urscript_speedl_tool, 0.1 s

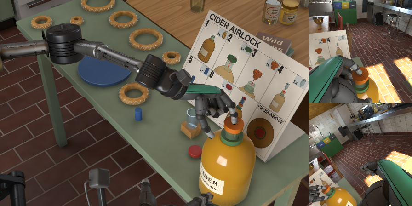R 35 677 479, 28 44 85, 95 0 -31, 96, tips 15 -12 123, 21 106 124, 4 106 125, -13 107 122, -28 104 102. L 157 796 755, 40 79 -46, -80 6 -60, 36, tips 15 -12 124, 18 -84 125, 6 -43 74, -10 -40 66, -21 -39 60. Camera 1061, 0 69 72, 100 0 0

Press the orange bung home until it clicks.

speedl(in_tool([0.000, 0.000, 0.000, 0.00, 0.00, 0.00]), a=5) # right
rq_move(0) # right
set_thumb([0.000, 0.000, 0.000]) # right
set_index([0.000, 0.000, 0.000]) # right
set_middle([0.000, 0.000, 0.000]) # right
set_ring([0.000, 0.000, 0.000]) # right
set_little([0.000, 0.000, 0.000]) # right
speedl(in_tool([0.007, -0.004, -0.009, 0.00, 0.00, 0.00]), a=5) # left
rq_move(164) # left
set_thumb([0.000, 0.000, 0.000]) # left
set_index([-0.013, 0.007, 0.000]) # left
set_middle([0.000, 0.000, 0.000]) # left
set_ring([0.000, 0.000, 0.000]) # left
set_little([0.000, 0.000, 0.000]) # left
